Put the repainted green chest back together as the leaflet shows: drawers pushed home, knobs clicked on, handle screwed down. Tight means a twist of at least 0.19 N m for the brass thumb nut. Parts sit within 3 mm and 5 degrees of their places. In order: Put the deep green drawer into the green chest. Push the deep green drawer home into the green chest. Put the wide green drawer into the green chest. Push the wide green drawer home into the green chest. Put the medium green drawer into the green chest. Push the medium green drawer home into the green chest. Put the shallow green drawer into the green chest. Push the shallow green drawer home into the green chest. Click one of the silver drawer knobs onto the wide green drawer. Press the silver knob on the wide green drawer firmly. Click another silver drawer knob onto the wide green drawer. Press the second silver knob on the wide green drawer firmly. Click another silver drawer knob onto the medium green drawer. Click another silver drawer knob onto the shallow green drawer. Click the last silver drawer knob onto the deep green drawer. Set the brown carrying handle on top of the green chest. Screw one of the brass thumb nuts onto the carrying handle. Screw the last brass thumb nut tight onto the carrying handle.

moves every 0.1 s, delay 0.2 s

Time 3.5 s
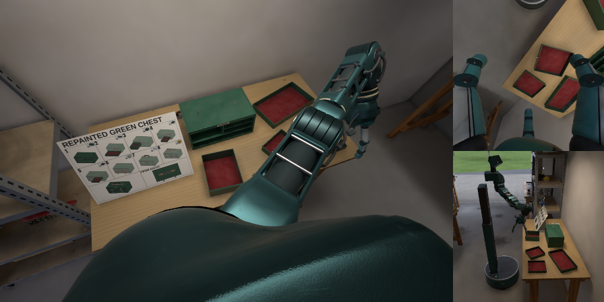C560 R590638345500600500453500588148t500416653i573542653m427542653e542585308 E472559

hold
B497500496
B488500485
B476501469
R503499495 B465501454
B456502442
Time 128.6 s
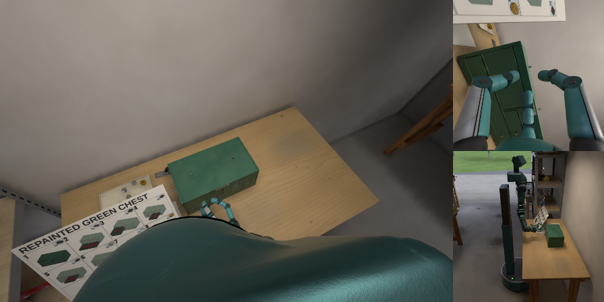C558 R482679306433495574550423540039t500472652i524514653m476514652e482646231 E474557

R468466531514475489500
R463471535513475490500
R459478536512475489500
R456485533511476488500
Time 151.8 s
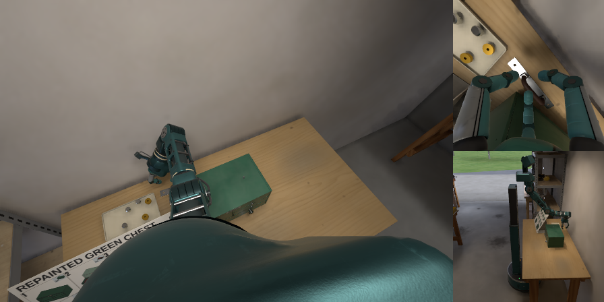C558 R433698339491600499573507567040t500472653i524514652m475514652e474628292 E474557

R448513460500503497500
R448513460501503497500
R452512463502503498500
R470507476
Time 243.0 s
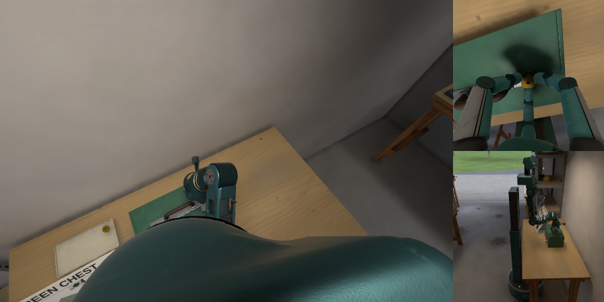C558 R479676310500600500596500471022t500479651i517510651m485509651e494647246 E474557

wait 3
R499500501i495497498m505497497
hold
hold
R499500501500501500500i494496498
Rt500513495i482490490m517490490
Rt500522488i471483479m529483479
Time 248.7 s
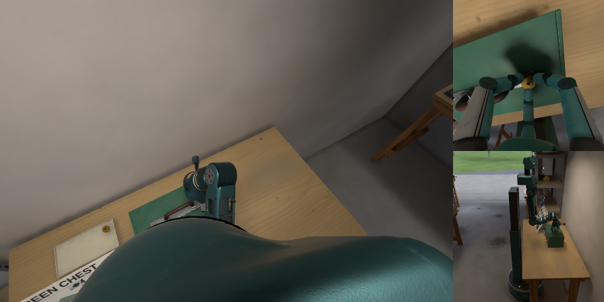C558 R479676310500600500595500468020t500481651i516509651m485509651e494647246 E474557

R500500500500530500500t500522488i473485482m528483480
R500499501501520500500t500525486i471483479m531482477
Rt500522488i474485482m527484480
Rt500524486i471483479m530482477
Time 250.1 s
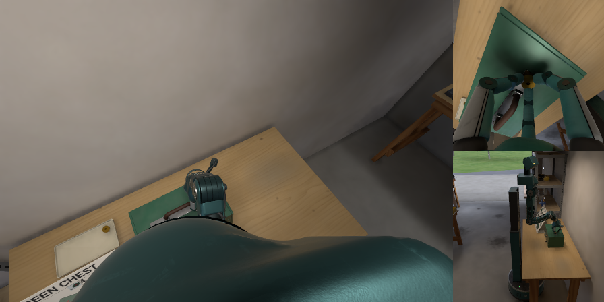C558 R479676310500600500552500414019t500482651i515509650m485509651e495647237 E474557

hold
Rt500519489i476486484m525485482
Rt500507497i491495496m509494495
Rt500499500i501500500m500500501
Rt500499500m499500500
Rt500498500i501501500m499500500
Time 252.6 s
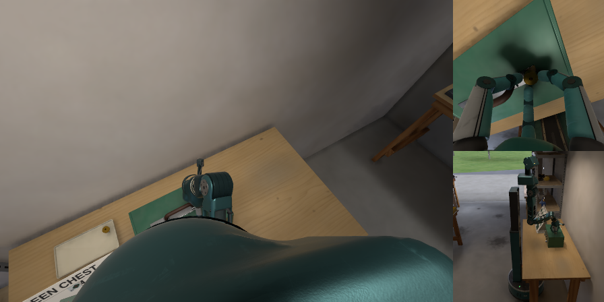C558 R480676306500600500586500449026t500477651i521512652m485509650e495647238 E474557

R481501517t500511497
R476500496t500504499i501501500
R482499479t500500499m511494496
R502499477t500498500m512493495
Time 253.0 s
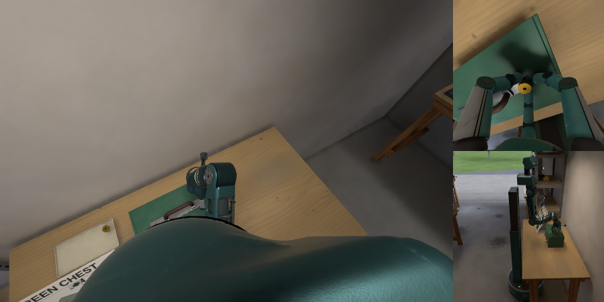C558 R478676314500600499586500449030t500480651i516509651m474515654e493647246 E474557

R520501483
R523501503i490494497m501500500
R515500522t500502500m498501501
R498501527t500509498i499499500
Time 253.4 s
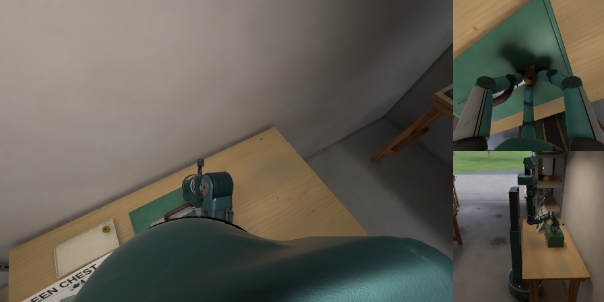C558 R481676307499600500586501449027t500474652i519511651m485509650e495647240 E474557

R481501517t500510497
R476500496t500503499
R482499479t500499500m511494497
R502499477m513493496
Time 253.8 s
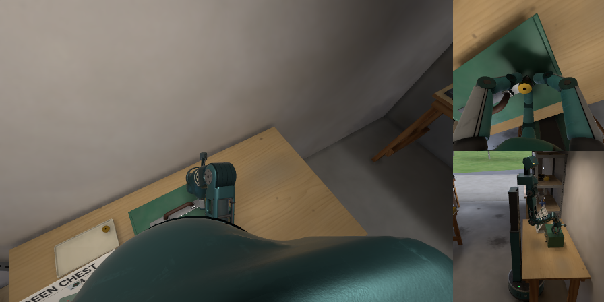C558 R478676313500600499586500449030t500480651i517510651m474515654e493647246 E474557

R520501483m506497498
R523501503i489494496m501500500
R515500522i495497498
R498500527t500509497i499499499m498501500
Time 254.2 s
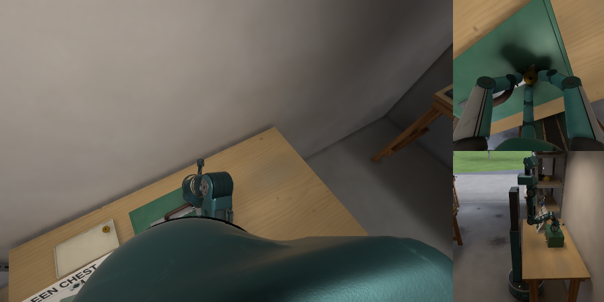C558 R480676307500600500586500449026t500477652i521512652m485509651e495647238 E474557

R481501516t500510497m499501500
R476500496t500504499
R482499480t500499500i501501500m510494496
R502500477m512493496
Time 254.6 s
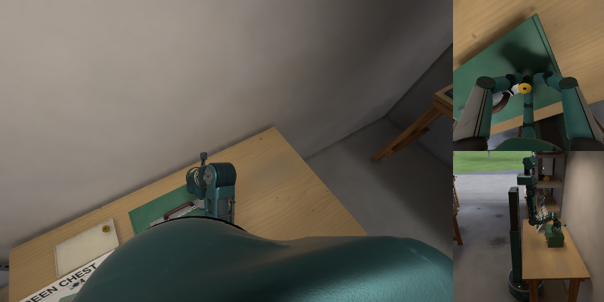C558 R477676313500600499586500449030t500481650i517510650m473516654e492647244 E474557

R520501483m505497498
R523500503i490494497m500500501
R515500522
R498501527t500509498i499499500
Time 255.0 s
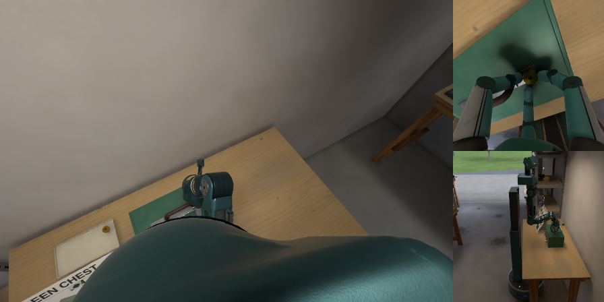C558 R480676306500600500586500449027t500477651i521512651m484509650e495647238 E474557

R481501517t500510497
R476500496t500504499m504498498
R482499479t500499500m511494496
R502499477m512493495
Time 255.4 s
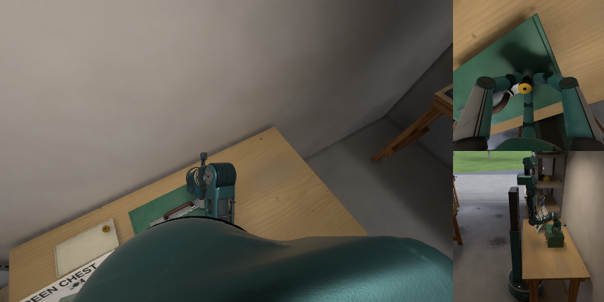C558 R477676313500600499586499449031t500481651i517510650m473516655e492647244 E474557

R520501484
R523500504i490494496m501500500
R515500522i495497498m498501501
R498501527t500509497i499499499
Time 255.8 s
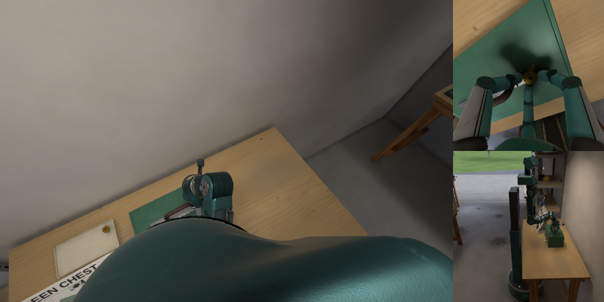C558 R480676307500600500586500449027t500477652i521512652m485509650e495647238 E474557

R481501516t500510497i501500501
R476499496t500504499
R482499479t500500501m511494497
R501500477t500498501m512493496
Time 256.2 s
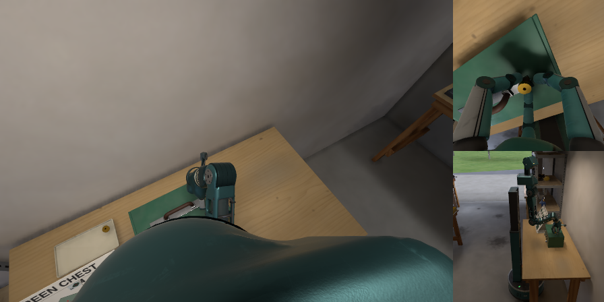C558 R478676313500600499586499449030t500480651i517510650m474515654e493647246 E474557

R520501484m504498499
R523500504i489494496m500500499
R515500522m498501500
R498501527t500509497i499499499
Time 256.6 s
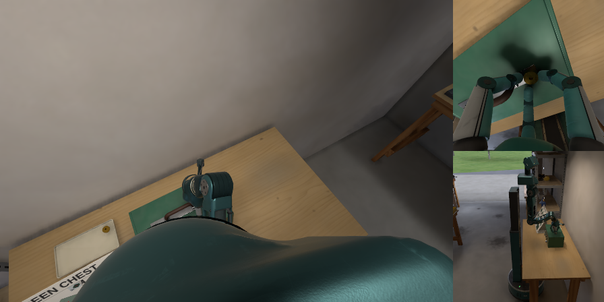C558 R481676307499600500586501449028t500474653i520511652m484509651e495647240 E474557

R481501516t500510496
R476499496t500503498m504498499
R482499480t500499500m511494497
R502500477m512493496
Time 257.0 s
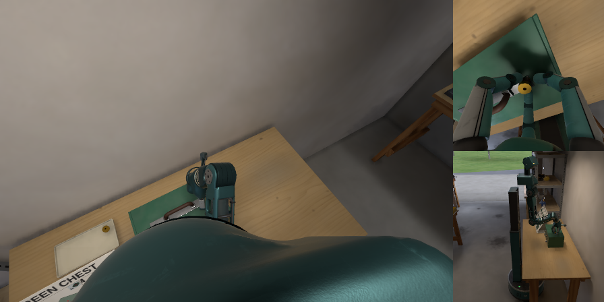C558 R477676313500600499586499449030t500481650i517510650m473516654e492647244 E474557

R519501482499499501500t500499501m503498499
R514500498500494501500i490494497
R501499512500488500500
R497500514500484499500i499499500m499501501
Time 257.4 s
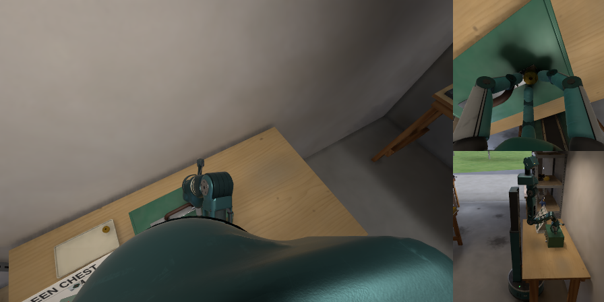C558 R481676306499600500587501451027t500475652i519511651m484509651e495647239 E474557

R498500509500484500500t500504499
R499500503500490500500t500504498
R499500500t500503499
hold
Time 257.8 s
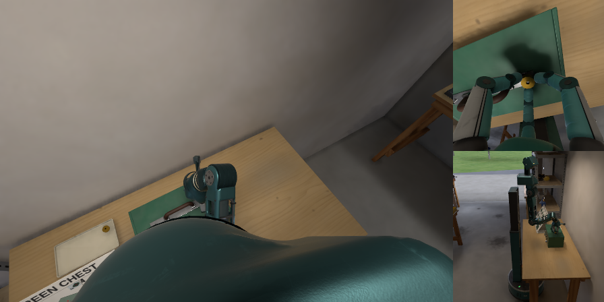C558 R479676310500600500595501468025t500479651i518510651m483510651e494647245 E474557

hold
R500500500t500497501i503502501m501499500
R500500499t500496502m503498501
hold
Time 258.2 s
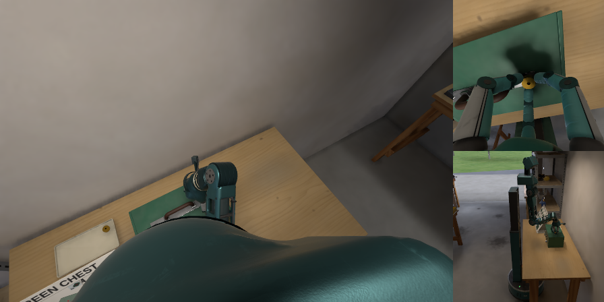C558 R479676311500600501596500471024t500480651i518510651m482510652e494647246 E474557

R500500499500501500500t500504499i495497498m505497497
R499500500500502500500t500516493i480489490m518489488
R499500500500505500500t500525486i470482479m529483477
R500500501500514500500t500525485i469482477m531482475
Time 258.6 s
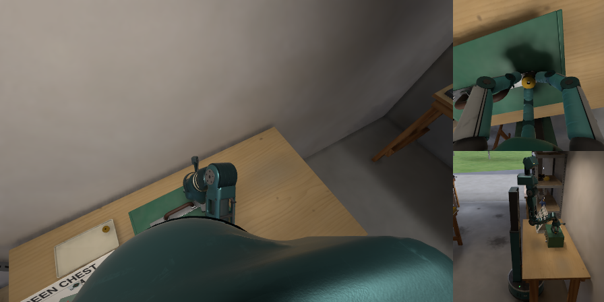C558 R479676310500600500596500471025t500478652i519511651m484509653e494647245 E474557

R500499501500523500500
R500499500500529500500
R500499500500531500500
R500499502501521500500m529483477
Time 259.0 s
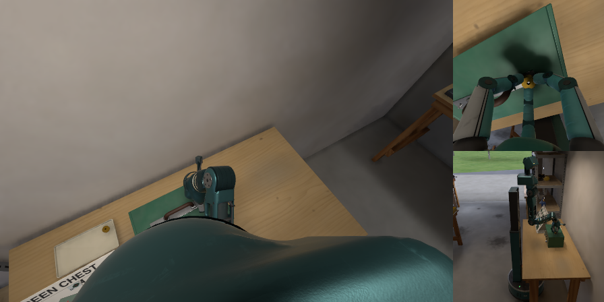C558 R479676310500600500588500453019t500482650i516509650m486508651e494647242 E474557

R501499503m527485479
Ri468481476
hold
R502499503501504500500
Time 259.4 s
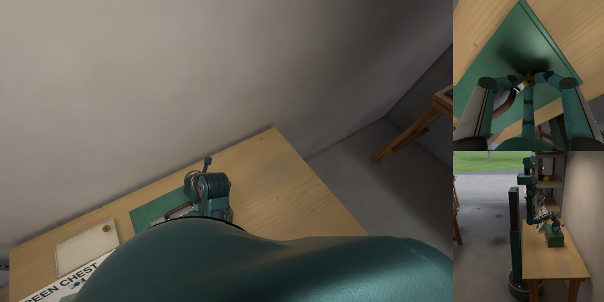C558 R479676310500600500572500430018t500482650i518510651m489507649e495647239 E474557

R501499503500516500500
R502499503500526500500
R501499502500521500500
hold
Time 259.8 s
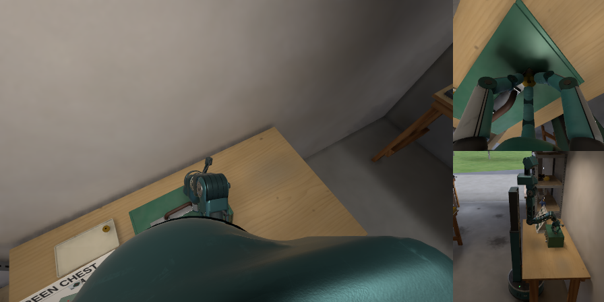C558 R479676310500600500562500421019t500482650i517510651m487507650e495647237 E474557

R500500501501503500500
hold
hold
Rt500519490i476486483m521488485
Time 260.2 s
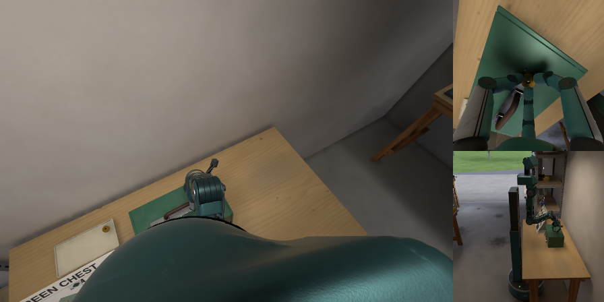C558 R478676310499600500551500414019t500481651i516509650m487507650e495647236 E474557

Rt500507497i491495496m508496496
Rt500499500i500500501m499500500
Ri501501500m499501500
Rt500499500i501501500m499501500
Rt500498499i502501499m499501499
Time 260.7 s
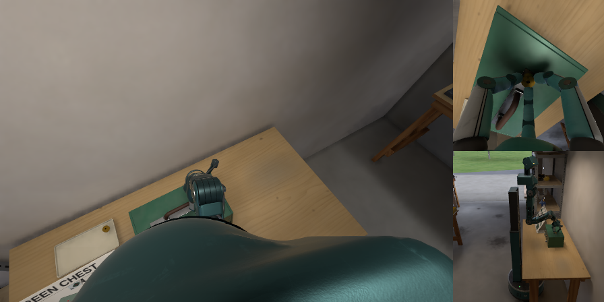C558 R479676310499600501550501414022t500479651i518510651m486508651e495647236 E474557

R500500501t500494500i505503500m494503500
Rt500492501i508504501m489506501
Rm489506501
Rm494504501
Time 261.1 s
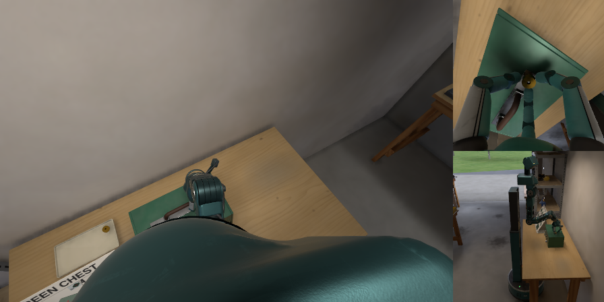C558 R479676310499600501550501414034t500473651i522513651m480512651e495647236 E474557

Rt500498501
Rm500500501
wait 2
R500498500500498500500
R500488500500492500500
R497476499499486500500
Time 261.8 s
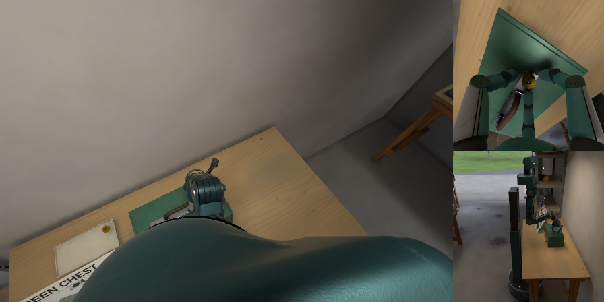C558 R479676310499600501550501414045t500469653i526515652m473515653e495647236 E474557

R481468495496483500500
R462466492493483501500
R447473491493482501500
R439483493495481502500
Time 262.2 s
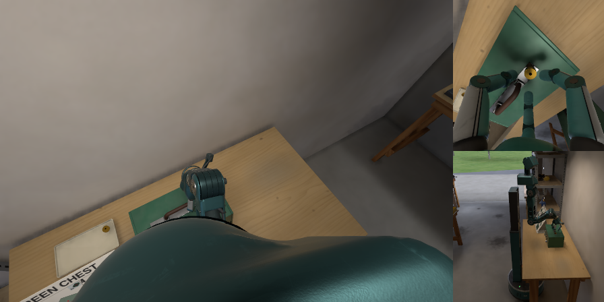C558 R476667309499600499564499423045t500469653i526515652m474515653e494647243 E474557

R435495495498481502500
R435503497499481502500
R435510497500481502500
R436515497500481502500
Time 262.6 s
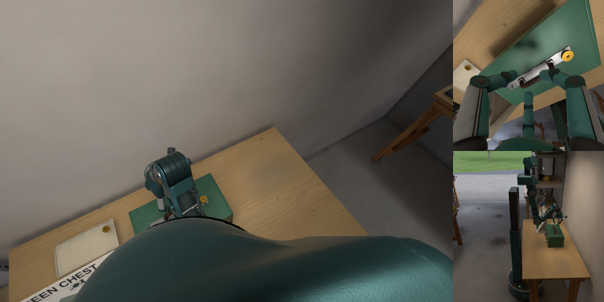C558 R449660306500600492584496446045t500469653i526515652m474515653e485645258 E474557

R437520496499481502500
R439524495499481502500
R442530493500480502500
R445535491501480502500
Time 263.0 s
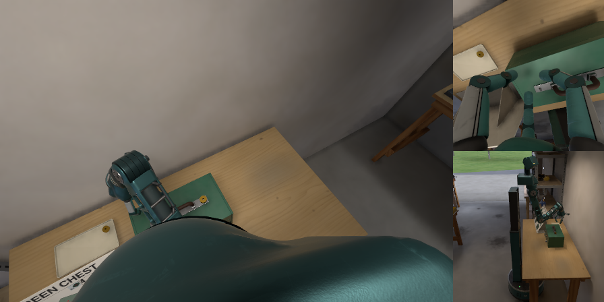C558 R426665305501600492595496468045t500469653i526515652m474515653e477643262 E474557

R449541489502480502500
R454545487502479502500
R458549486503479503500
R461550486503479503500
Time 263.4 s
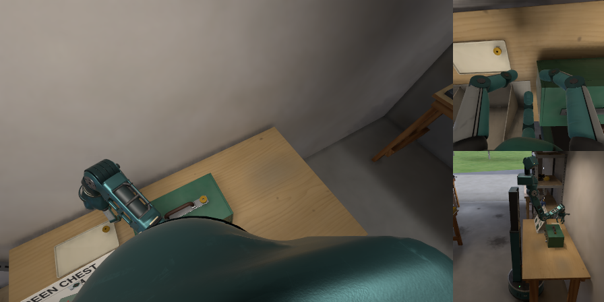C558 R403679302503600493600497497045t500469653i526515652m474515653e467640264 E474557

R465548485503481503500
R469544486504483503500
R478533489504487503500
R489517494502493502500
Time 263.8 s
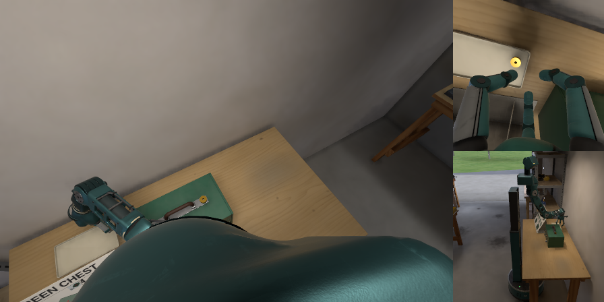C558 R386699296502600497596499526045t500469653i526515652m474515653e457635266 E474557

hold
hold
hold
hold
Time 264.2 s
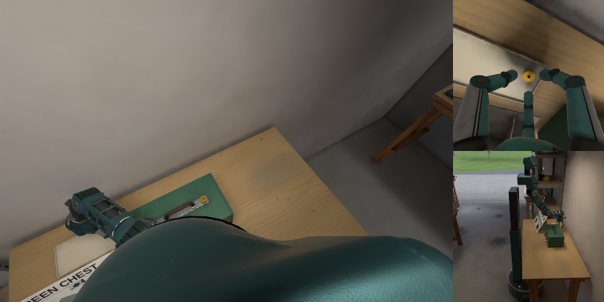C558 R380708293500600500593500538045t500469653i526515652m474515653e451631267 E474557

hold
R500507501t500505500i496498500m505497500
R500513501
R500514501t500505500
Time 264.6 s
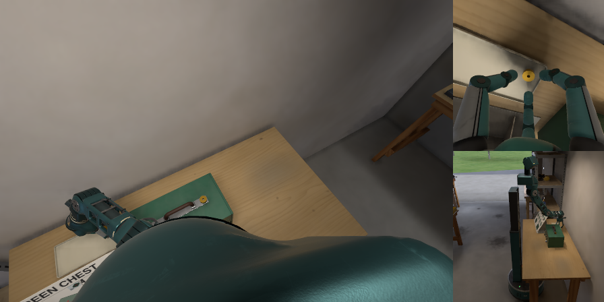C558 R380708293500600500593500538045t500469653i526515652m474515653e451631267 E474557

R500511500t500505500i496498500m505497500
R500507500t500505500i496498500m505497500
Rt500505500m505497500
Rt500505500i496498500m505497500
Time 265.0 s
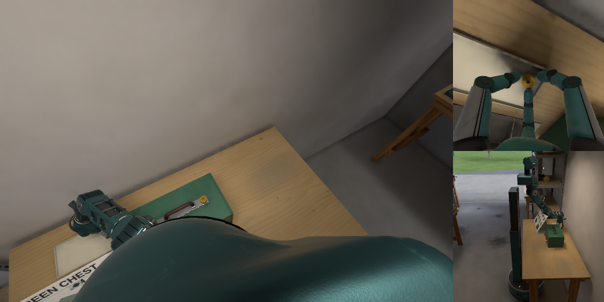C558 R380713293500600500593500538033t500475653i522513652m479512653e448629269 E474557

Rt500505500i496498500m505497500
Rt500501500m501499500
Rt500502499i499500500m502499499
Rt500511495i489494494m513492493
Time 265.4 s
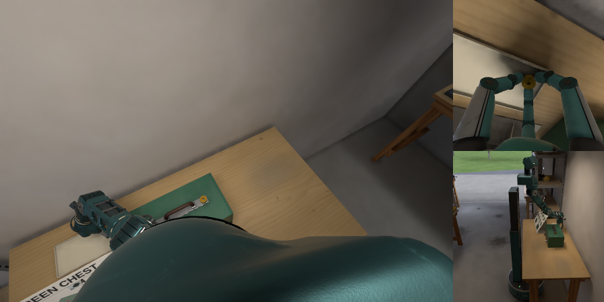C558 R380714293500600500593500538023t500481653i518510653m484509653e448629269 E474557

R500500500t500519490i479488487m523486485
R500498500t500524487i472484481m530483479
R500487500500499500500
R501477500502496501500t500520489i476486485m526485482
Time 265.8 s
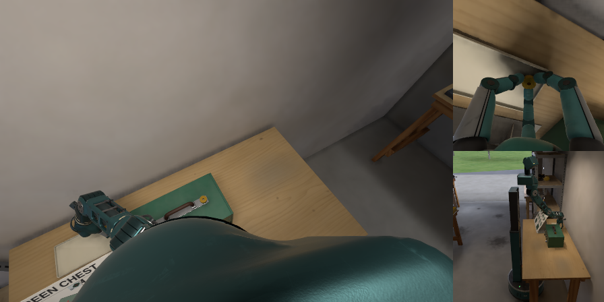C558 R380714293500600500593500538019t500483652i517510651m485508652e448629269 E474557

R502478500506487502500t500516492i481489489m521488487
R502486501510478502500t500518490i479488487m523486484
R501491502512473502500t500517491i480489488m522487486
R501492502513473503500t500516492i481489489m521488487
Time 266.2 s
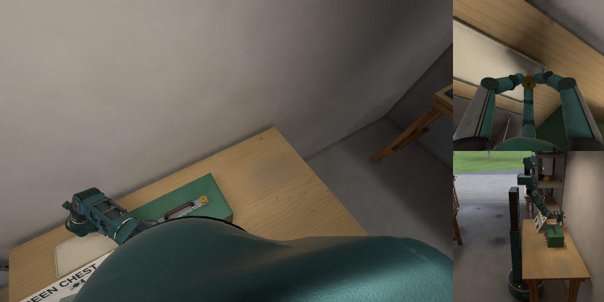C558 R381706294497600508585498553019t500483652i517510651m485508652e452633266 E474557

R501491503513473503500
R502491503512472502500
R502491503512472502500
R503492503512473502500t500517491i480488488m522487486
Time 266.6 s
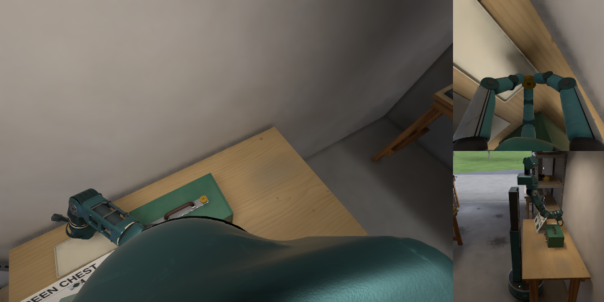C558 R381703295488597522561490578019t500483652i517510651m485508652e455635264 E474557

R503492502512473502500t500516492i481489489m521488487
R502491503513473502500
R502491503513473501500
R502491503512473501500
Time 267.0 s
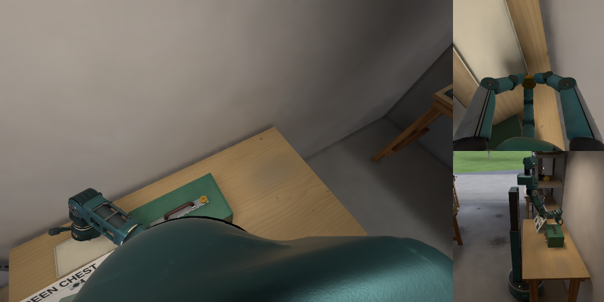C558 R382699296473591531526476593019t500483652i517510651m485508652e458637262 E474557

R502491502512473501500t500517491i480488488m522487486
R503491502513473501500t500516492i481489489m521488487
R503491502513472501500
R503491502513472501500t500517491i480488488m522487486
